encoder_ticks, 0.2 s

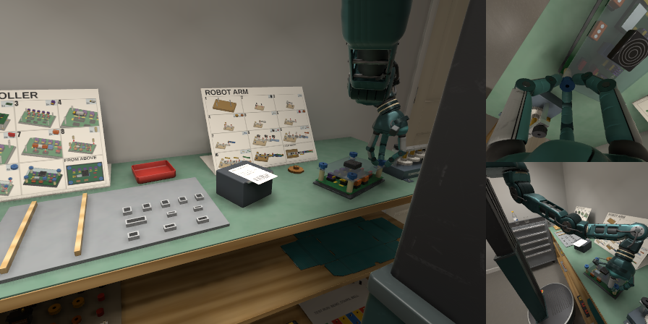R joints 54 54 38 -38 -106 -73, 337 -472 73, 0 0 -100, 98 21 0, 20, tips 0 -18 152, 16 9 152, -15 9 152. Torso joints 715. Base. Camera -170 290 365, 83 -43 -36, -45 -89 3
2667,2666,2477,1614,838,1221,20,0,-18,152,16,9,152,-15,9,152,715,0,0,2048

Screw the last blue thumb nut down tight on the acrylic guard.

2665,2665,2482,1612,841,1210,5,0,-15,151,11,6,150,-11,7,150,715,0,0,2048
